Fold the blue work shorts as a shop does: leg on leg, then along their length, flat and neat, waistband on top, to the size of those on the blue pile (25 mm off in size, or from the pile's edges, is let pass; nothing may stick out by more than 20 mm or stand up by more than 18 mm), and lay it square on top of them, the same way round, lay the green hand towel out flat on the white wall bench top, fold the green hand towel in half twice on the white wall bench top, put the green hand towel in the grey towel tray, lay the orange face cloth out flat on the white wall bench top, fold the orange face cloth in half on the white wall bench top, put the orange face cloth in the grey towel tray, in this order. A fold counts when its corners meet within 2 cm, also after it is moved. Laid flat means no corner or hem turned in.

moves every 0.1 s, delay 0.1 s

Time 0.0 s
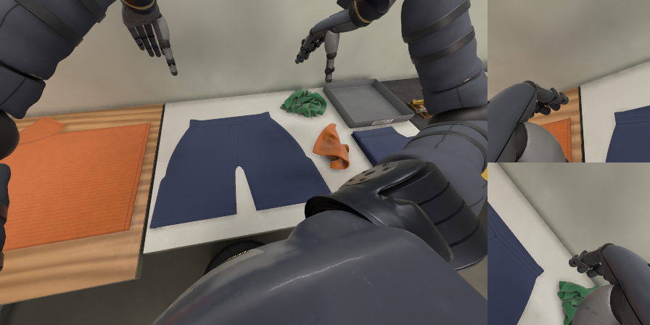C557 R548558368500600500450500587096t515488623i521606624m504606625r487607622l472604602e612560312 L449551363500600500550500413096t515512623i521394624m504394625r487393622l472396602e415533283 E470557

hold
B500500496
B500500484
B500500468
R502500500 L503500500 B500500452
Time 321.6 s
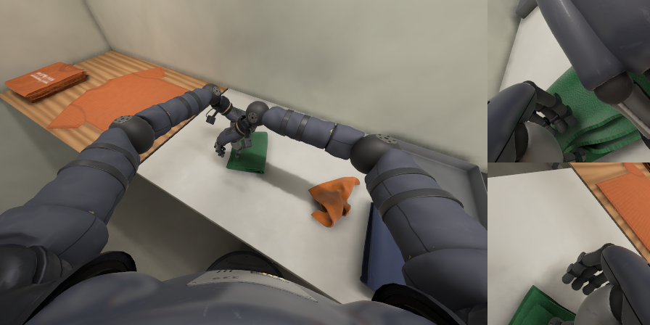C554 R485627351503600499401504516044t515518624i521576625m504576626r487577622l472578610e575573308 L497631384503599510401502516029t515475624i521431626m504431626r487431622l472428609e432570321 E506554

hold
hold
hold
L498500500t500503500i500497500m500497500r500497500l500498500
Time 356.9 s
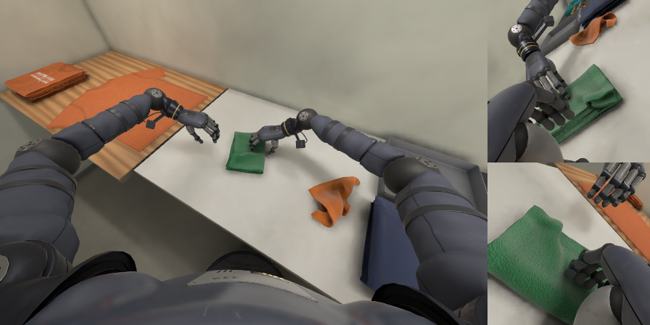C554 R519634363480598502403480512061t515509624i521585625m504585625r487583622l473584609e595580298 L463618363530595495406531517050t515486625i521421626m504420626r488420622l472418610e393572303 E506554

R498502501501500502500t502532493i499483498m500491498r500497500l500498500
R498501501t502526493i499483497m500489498r500495500l500495500
R498501500500500502500t501512497i500488498m500491499r500492500l500492500
R498502499500500502500t499495502i500496500r500490500l500490500
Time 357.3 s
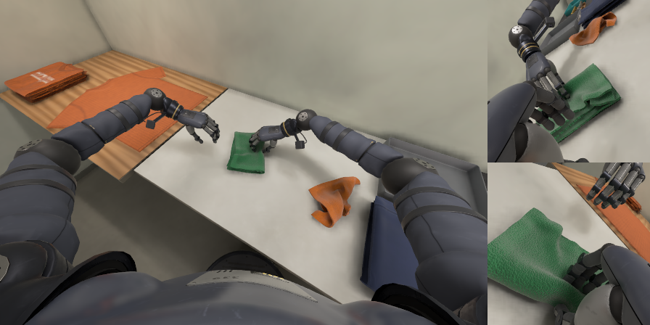C554 R518635363478598503403478511018t517539619i520569624m504575624r487577622l473579609e594581297 L463618363530595495406531517050t515486625i521421626m504420626r488420622l472418610e393572303 E506554

R498502500500500503500t499488504i501501501m500497501r500492500l500492500
R497502500500500503500t499489503m500499501l500496500
R497502500500500503500t499491502i500503501m500500501r501500500l500501500
R497501500500500503500t499496502i500503501m500502501r500498500l500499500
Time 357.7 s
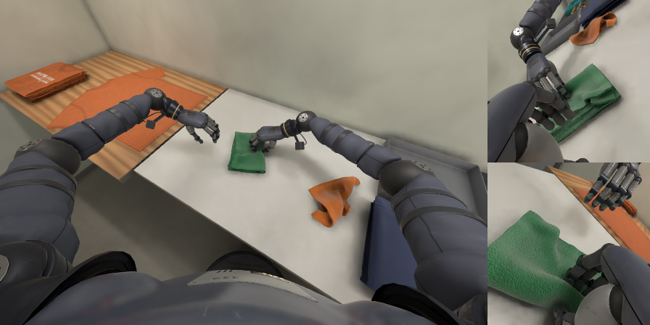C554 R516635363474596503404474511026t516529623i521568624m504571624r487568622l473570609e594583297 L463618363530595495406531517050t515486625i521421626m504420626r488420622l472418610e393572303 E506554

R497501500500500503500t500503500i500500501m500501500
R497502500501499504500t501513497i500495499m500498499
R497502500501499505500t502524492i500488497m500493498r500498500l500498500
R497501500500500505500t503530488i500484495m500491498
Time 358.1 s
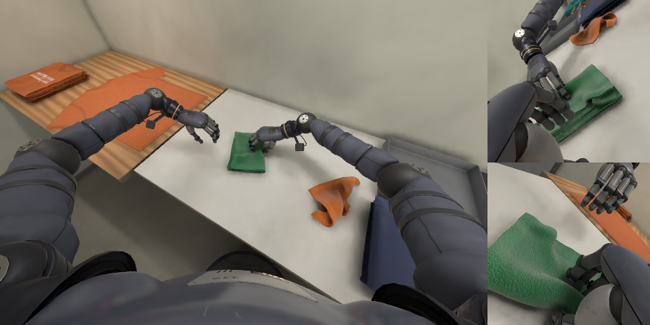C554 R515635364468595504406468510021t516533622i521567625m504570624r487567622l472569609e593585296 L463618363530595495406531517050t515486625i521421626m504420626r488420622l472418610e393572303 E506554

R498501500500500505500i500485495m500492498r500498500l500498500
R498502500501500506500t502519491i499485495m501493498r500498500l500497500
R498502500501500507500t502519491i499484495m501493499r500497500l500496500
R498501500501500506500t502519491r500497500
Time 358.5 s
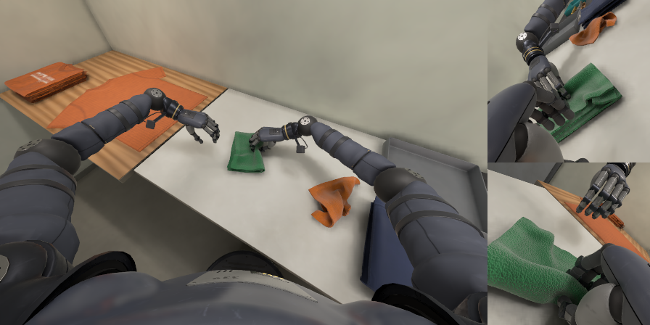C554 R514635364460592505409460510006t517543620i521564624m504565623r487564622l472566609e592589294 L463618363530595495406531517050t515486625i521421626m504420626r488420622l472418610e393572303 E506554

R498501500t502520491i499483495m500493499r500497500
R498501500500500501500t502521490i499482494m500493498r500497500l500498500
R499501500m500492498l500498500
Rt502522489i500481494r500497500l500497500
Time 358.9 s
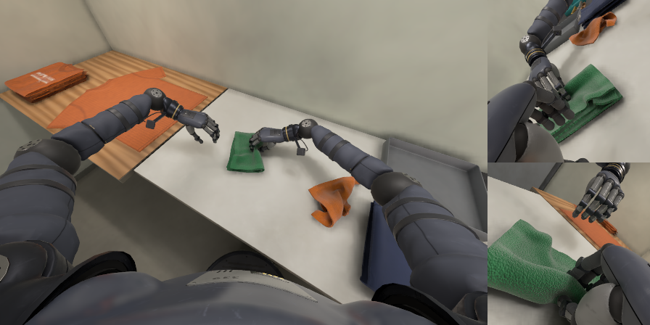C554 R513635364456590505411456510005t517544620i520564625m504563624r487561622l472563609e592590293 L463618363530595495406531517050t515486625i521421626m504420626r488420622l472418610e393572303 E506554

Rm500492497
R499502500i500480493m500492497
Rt502523488m500491497r500497499l500499500
hold
L500500500
Rt502524488i498480493l500499500
hold
Rm501491497
Rt502525487i499479492r500497500l500499500
R500502500m501490496
R500499500
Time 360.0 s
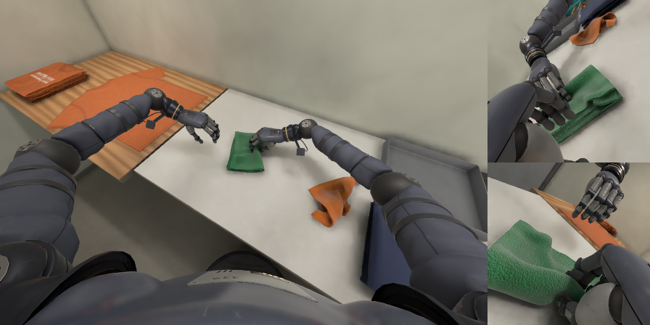C554 R513635364456590505411456510004t517544621i522563626m504562625r487559622l472559609e592590294 L463618363530595495406531517050t515486625i521421626m504420626r488420622l472418610e393572303 E506554

R500493500t502525487
R500489500
R500486500
R500485500
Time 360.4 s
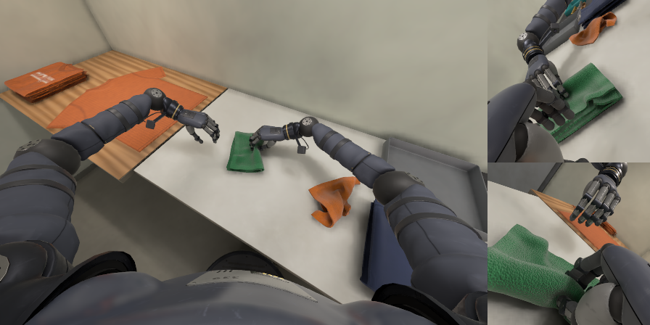C554 R513631364457590505411456510004t517544621i522563626m504562625r487558622l472559609e593589294 L463618363530595495406531517050t515486625i521421626m504420626r488420622l472418610e393572303 E506554

R500485500
R500485500
R499485500i498478492
R499486500
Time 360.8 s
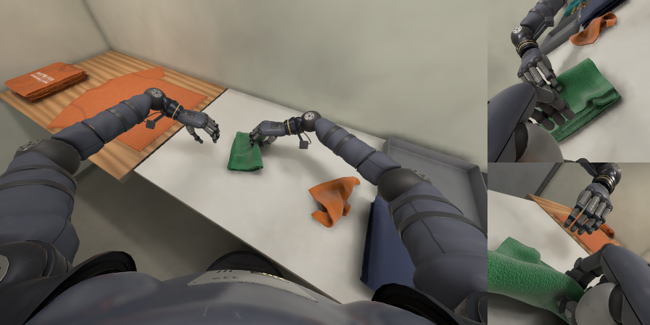C554 R513625364457590505411456510004t517544621i522563626m504562625r487557622l472559609e595586294 L463618363530595495406531517050t515486625i521421626m504420626r488420622l472418610e393571303 E506554

R499486500l500499500
R499486500m500490496r501498499
R498486500e503491503
R499486500t502526486
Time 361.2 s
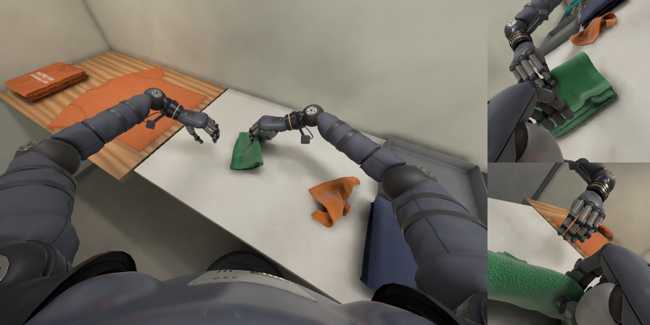C554 R513619364457590505411456510004t517543621i521563626m504562625r488557622l472558609e596583295 L463618363530595495406531517050t515486625i521421626m504420626r488420622l472418610e393572303 E506554

R499485500m501490496
R499486500
R500486500
R501486500500501500500i499478491
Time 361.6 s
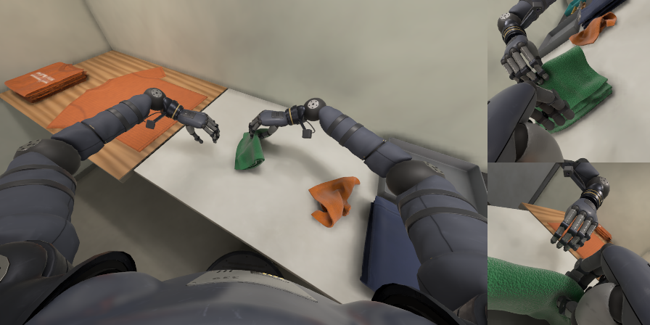C554 R512613364457590505411456510004t517543622i521563626m504562625r488556622l472558609e597580296 L463618363530595495406531517050t515486625i521421626m504420626r488420622l472418610e393572303 E506554

R501485499500502500500
R502486499
R502486499500501500500t502526486
R503486500500502500500
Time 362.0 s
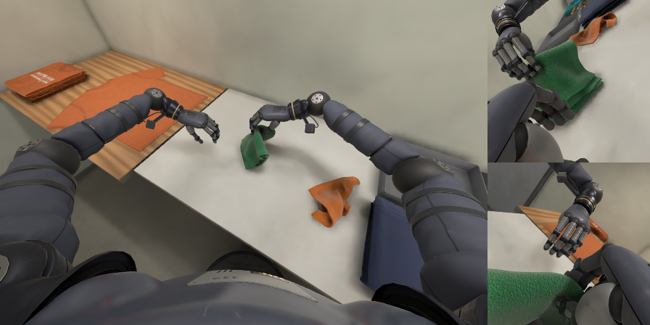C554 R513607364457590506411456512004t517543622i522563626m504562625r488556622l472558609e599578296 L463618363530595495406531517050t515486625i521421626m504420626r488420622l472418610e393572303 E506554

R503486500
R503486499499502500500e506490500
R504486499
R504486499500501500500
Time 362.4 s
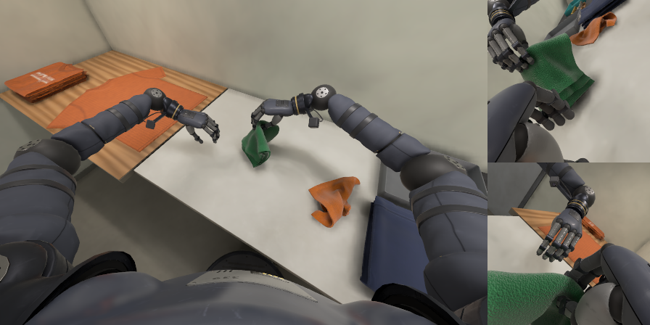C554 R514601364457590507411457515004t517543622i522563626m504562625r488556622l472558609e602574295 L463618363530595495406531517050t515486625i521421626m504420626r488420622l472418610e393572303 E506554

R504487499500501500500
R503490500
R502495500500501500500
hold
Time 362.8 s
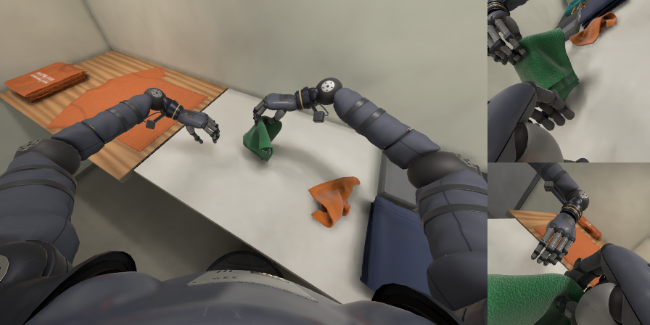C554 R516597363457590507411457516004t517543622i522563626m504562625r488556622l472558609e603572295 L463618363530595495406531517050t515486625i521421626m504420626r488420622l472418610e393572303 E506554

hold
hold
hold
hold
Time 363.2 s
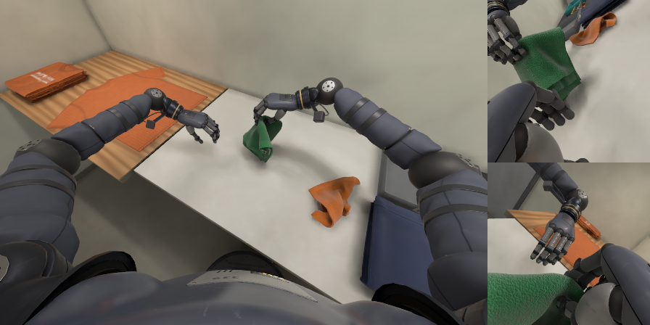C554 R516597363457590507411457516004t517543622i522563626m504562625r488556622l472558609e603572295 L463618363530595495406531517050t515486625i521421626m504420626r488420622l472418610e393572303 E506554

hold
hold
hold
hold
